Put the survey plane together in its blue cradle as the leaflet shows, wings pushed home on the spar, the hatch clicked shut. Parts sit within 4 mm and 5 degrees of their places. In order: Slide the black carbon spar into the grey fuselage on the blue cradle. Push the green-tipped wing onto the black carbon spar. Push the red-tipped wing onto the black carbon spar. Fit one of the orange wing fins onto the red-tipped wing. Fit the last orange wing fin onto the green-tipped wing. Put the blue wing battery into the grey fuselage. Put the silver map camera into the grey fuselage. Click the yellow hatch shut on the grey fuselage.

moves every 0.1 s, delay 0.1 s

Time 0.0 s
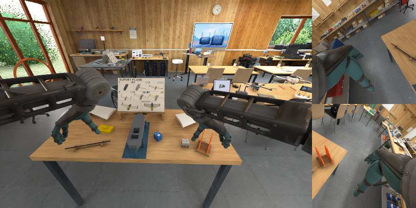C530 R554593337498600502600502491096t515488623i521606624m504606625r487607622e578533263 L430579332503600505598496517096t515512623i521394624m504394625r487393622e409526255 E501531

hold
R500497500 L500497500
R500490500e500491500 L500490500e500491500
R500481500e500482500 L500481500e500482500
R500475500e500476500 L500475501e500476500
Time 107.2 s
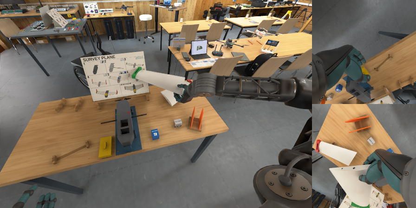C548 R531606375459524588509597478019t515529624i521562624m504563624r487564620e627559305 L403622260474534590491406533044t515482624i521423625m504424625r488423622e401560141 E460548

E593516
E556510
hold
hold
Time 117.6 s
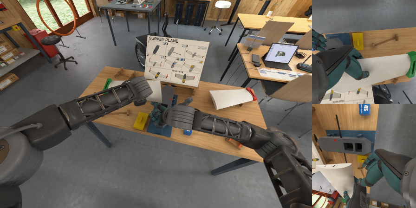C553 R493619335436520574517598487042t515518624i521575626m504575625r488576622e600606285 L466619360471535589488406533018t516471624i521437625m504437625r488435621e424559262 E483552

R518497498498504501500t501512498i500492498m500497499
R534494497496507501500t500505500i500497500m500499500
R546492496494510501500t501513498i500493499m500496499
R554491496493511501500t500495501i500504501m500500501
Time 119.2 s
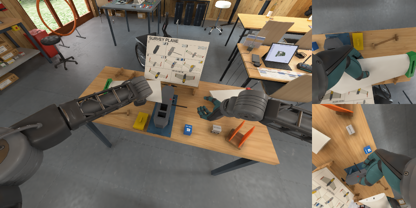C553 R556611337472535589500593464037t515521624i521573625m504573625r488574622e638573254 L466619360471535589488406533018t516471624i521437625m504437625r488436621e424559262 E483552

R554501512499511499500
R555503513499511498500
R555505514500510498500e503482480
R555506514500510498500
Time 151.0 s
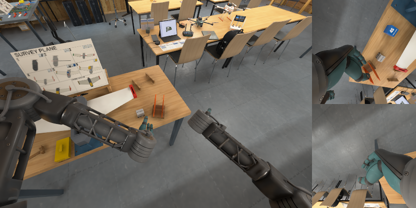C554 R572639336558521579488598483033t515523624i521571626m504571626r488571621e602612239 L489633319507526596504404526033t515477624i521429625m504429625r488429621e410565298 E520554

hold
hold
hold
hold
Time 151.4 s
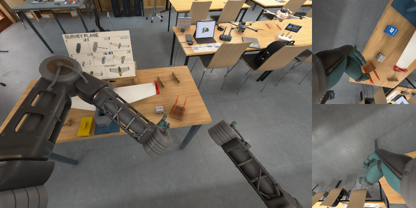C555 R601633314577521560483598487033t515523624i521571626m504571626r488571621e603606211 L516628320533526591511404524033t515477624i521429625m504429625r488429621e435559322 E531555

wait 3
Lt500501501i500498501
Lt500509502i501489502m500494502r500506498
Lt500522502i501480502m501482503r501522485
Lt500529499i502472499m502471501r502531463
Lt500525496m502472498r501521455
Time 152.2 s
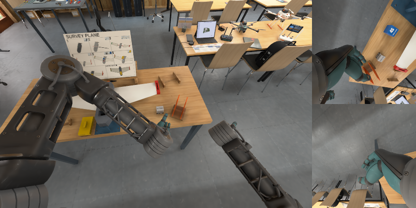C555 R602633313578521559483598487033t515523624i521571626m504571626r488571621e603606211 L517628319534526590512404524053t515487627i522418628m504422627r488439617e436559322 E531555

Li501487497r501508465
Lr501501484
Lr501501494
Lr500499496
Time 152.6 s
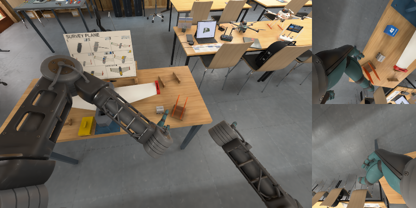C555 R602633313578521559483598487033t515523624i521571626m504571626r488571621e603606211 L517628319534526590512404524096t515512623i523396625m506394625r490461570e436559322 E531555

hold
hold
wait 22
L502501502498498498500t500494502i500503501m500504500
L505503505496496496500t500482502i500512501m500512500
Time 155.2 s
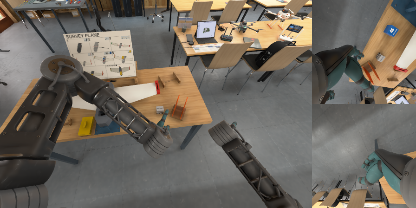C555 R602633313578521559483598487033t515523624i521571626m504571626r488571621e603606211 L517628319534526590511404524096t515512623i523395625m506394625r490460566e436559322 E531555

L509505509492493493500m500512500
L513506512490490491500t500488500i500510499m500512500
L514507514488489490500t500491499i500509499m500512500
L515508515488489489500t500487500i500511500m500512500
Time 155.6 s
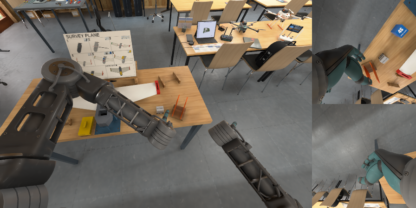C555 R602633313578521559483598487033t515523624i521571626m504571626r488571621e603606211 L521630323526534590498406535070t515494625i523409625m506409625r490460566e434561322 E531555

L514508515488489489500t500487500i501513500m500512500
L514507515488488489500t500489500i501513500m500512500
L514507514488489489500t500491500i500512500m500512500
L513507513489490490500t500495500
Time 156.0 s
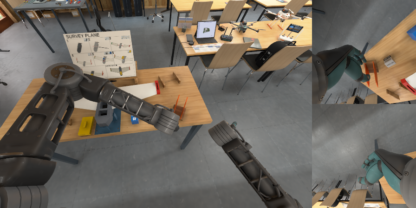C555 R602633313578521559483598487033t515523624i521571626m504571626r488571621e603606211 L526634329518546587478416549040t515480624i524425625m506425625r490460566e433565322 E531555

L510506510491492493500t501496499i499502500m500502499r500500499
L508503507494494495500t500498500i500504500m500504500r500501500
L506503506495495495500t500497500i500502500m500502500
L507503507494495494500t501490498i500506499m500506499r500500498
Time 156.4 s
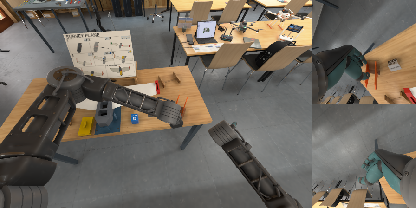C555 R602633313578521559483598487033t515523624i521571626m504571626r488571621e603606211 L530636333513554583464424555029t515475624i523431625m506431625r490460566e433569322 E531555

L509505510491493493500t500498500i500502500m500501500r500499500
L512507513489490491500t501492498i500505499m500504499r500499499
L514508515488489489500t499500500i500501500m500501500r500500501
L513508515489489489500t499504501i500499501m500499501
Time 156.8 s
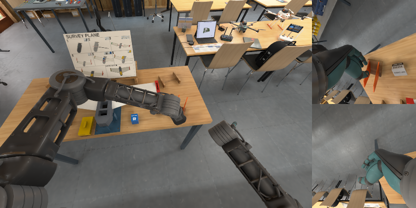C555 R602633313578521559483598487033t515523624i521571626m504571626r488571621e603606211 L534639337510563577450437559017t516468623i523436625m506435624r490459565e433571322 E531555

L511506513491491491500m500498501e503504500
L509504509493493493500t500504501i500498500e503502500
L507502507494495495500e502503500
L505504506495495495500
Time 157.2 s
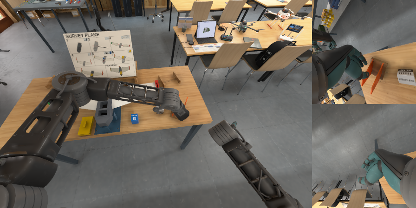C555 R602633313578521559483598487033t515523624i521571626m504571626r488571621e603606211 L538641341509571569436451559024t515472624i523434625m506434625r490460566e433573322 E531555

L507505509493493494500
L510506512490491491500
L513507515489489490500
L513508515488489489500
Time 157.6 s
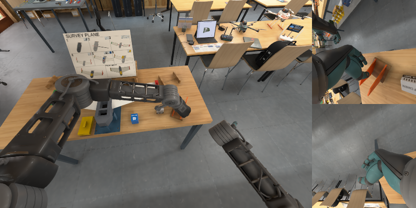C555 R602632313578521559483598487033t515523624i521571626m504571626r488571621e603606211 L542643345510578562426464557024t515473624i523433625m506434625r490460566e434576322 E531555

L513508515488489489500
L513508516488489489500
L513508516488488489500
L512508515489489490500
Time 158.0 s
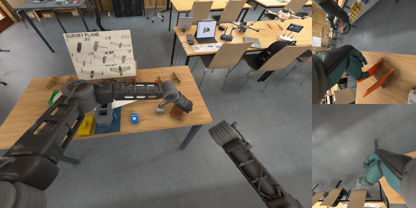C555 R602633313578521559483598487033t515523624i521571626m504571626r488571621e603606211 L547646351513586549414485548024t515473624i523433625m506434625r490460566e436582321 E531555

L510506511491491492500
L507504507494494494500
L503503504497497497500
hold
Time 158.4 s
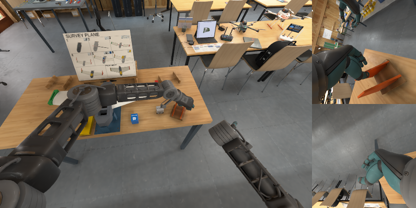C555 R602633313578521559483598487033t515523624i521571626m504571626r488571621e603606211 L551649355517590540408500539024t515473624i523433625m506434625r490460566e438587320 E531555

hold
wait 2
L501505502
L502511505
L504516507499500499500
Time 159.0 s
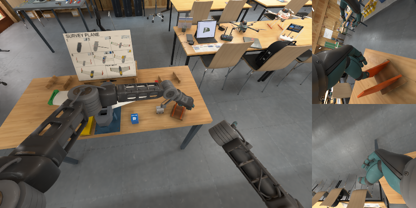C555 R602633313578521559483598487033t515523624i521571626m504571626r488571621e603606211 L551650355517590541408500539024t515473624i523433625m506434625r490460566e439587320 E531555

L504516508
L503515507
L502513505e508503498
L501508504
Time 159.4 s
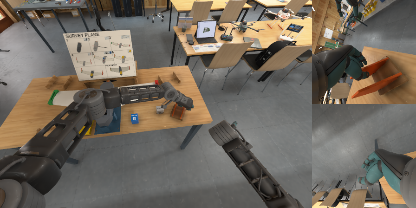C555 R602633313578521559483598487033t515523624i521571626m504571626r488571621e603606211 L553656358517590540408501539024t515473624i523433625m506434625r490460566e442591318 E531555

hold
hold
hold
hold
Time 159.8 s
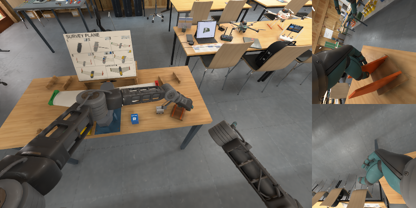C555 R602633313578521559483598487033t515523624i521571626m504571626r488571621e603606211 L553659359518590540408501539024t515473624i523433625m506434625r490460566e443592318 E531555

Lt500494500i500504500m500505500
hold
Li500504500m500505500
Lt500496500i500504500m500505500
Lt500496500i500504500m500505500
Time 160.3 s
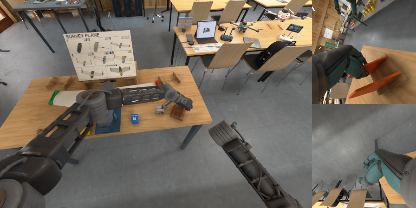C555 R602633313578521559483598487033t515523624i521571626m504571626r488571621e603606211 L553659359518590540408501539014t515467624i523437625m506438625r490460566e443592318 E531555

Lt500496500i500504500m500505500
Lt500496500i500504500m500505500
Lt500496500i500504500m500505500
Lt499500500i500505500m500501500
